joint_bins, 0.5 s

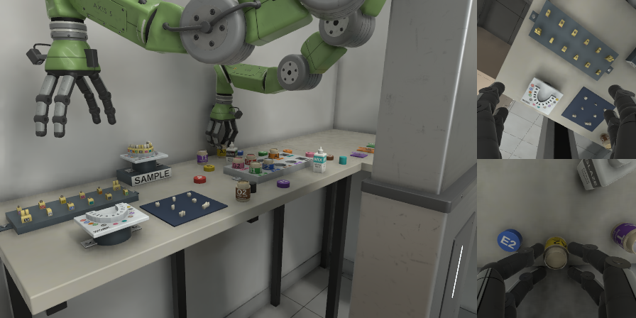R joints 1 27 10 59 144 111 53, 619 -209 51, 9 0 -100, 0 100 0, 28, tips 18 -22 146, 18 22 147, -18 22 147, -18 -22 147. L joints 26 -34 90 59 115 154 -150, 403 352 207, -1 0 -100, 52 -85 0, 126, tips 18 74 147, 18 -74 147, -18 -74 147, -18 74 147. Torso joints 831. Base. Camera -251 579 304, 68 -69 -26, -71 -71 1

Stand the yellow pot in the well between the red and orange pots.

128 132 122 121 133 116 134 0 128 135 125 128 117 123 128 118 124 128 139 123 128 129 128 127 128 128 128 255 128 128 128 128 128 128 128 128 128 128 128 128 128 128 128 128
